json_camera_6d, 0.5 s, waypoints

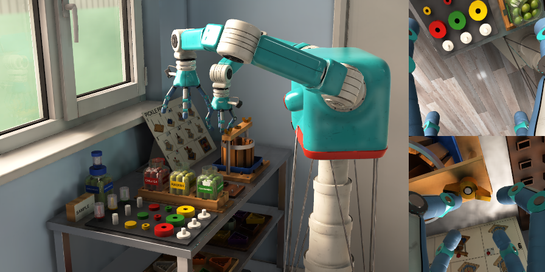R 66 -32 2070, 1 96 27, -100 3 -5, 48, tips 0 -28 122, 34 0 123, 0 34 123, -33 0 123. L -53 -81 1650, 2 96 27, 5 -27 96, 126, tips 0 73 123, 73 0 123, 0 -73 123, -73 0 123. Base. Camera 732, -1 -96 -27
{"right": {"position": [0.066, -0.032, 2.070], "rotation": [0.060, 0.271, -0.961, -0.998, 0.026, -0.055], "gripper": 0.048, "thumb": [0.000, -0.028, 0.122], "index": [0.034, 0.000, 0.123], "middle": [0.000, 0.034, 0.123], "ring": [-0.033, 0.000, 0.123]}, "left": {"position": [-0.053, -0.081, 1.650], "rotation": [-0.999, 0.004, 0.049, 0.047, -0.268, 0.962], "gripper": 0.126, "thumb": [0.000, 0.073, 0.123], "index": [0.073, 0.000, 0.123], "middle": [0.000, -0.073, 0.123], "ring": [-0.073, 0.000, 0.123]}, "base": [0.000, 0.000, 0.000]}

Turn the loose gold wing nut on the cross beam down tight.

{"right": {"position": [0.066, -0.022, 2.041], "rotation": [0.127, 0.264, -0.956, -0.992, 0.051, -0.118], "gripper": 0.058, "thumb": [0.000, -0.037, 0.124], "index": [0.033, 0.000, 0.123], "middle": [0.000, 0.034, 0.123], "ring": [-0.034, 0.000, 0.123]}, "left": {"position": [-0.053, -0.081, 1.650], "rotation": [-0.999, 0.002, 0.049, 0.047, -0.268, 0.962], "gripper": 0.126, "thumb": [0.000, 0.073, 0.123], "index": [0.073, 0.000, 0.123], "middle": [0.000, -0.073, 0.123], "ring": [-0.073, 0.000, 0.123]}, "base": [0.000, 0.000, -0.001]}
